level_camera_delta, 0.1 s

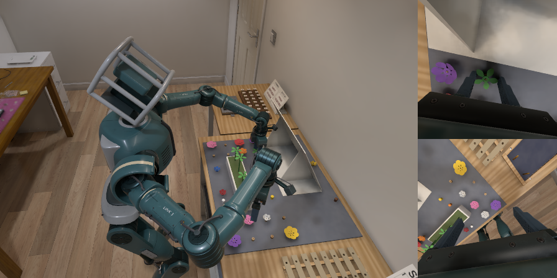R 181 754 560, -1 100 0, -37 0 -93, 110. L 275 976 1070, 1 100 0, 14 0 -99, 48. Base. Camera 1000, 1 64 77, 100 -2 0

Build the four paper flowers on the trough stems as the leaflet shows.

R506504501500500500460 L500492500500500500497 B500500500
